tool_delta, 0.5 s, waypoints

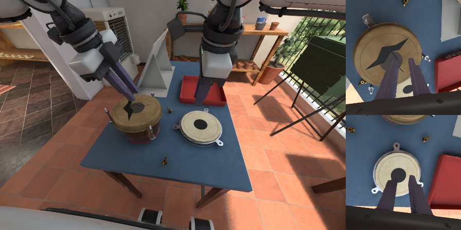R 82 231 295, -3 98 21, 10 -21 97, 23. L -137 231 324, 27 94 21, 17 -26 95, 23. Base. Head 8 46. Camera 405, 0 72 69, 100 0 0

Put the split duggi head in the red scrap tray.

R602457495478490531500 L590501492490491530500 B500500500
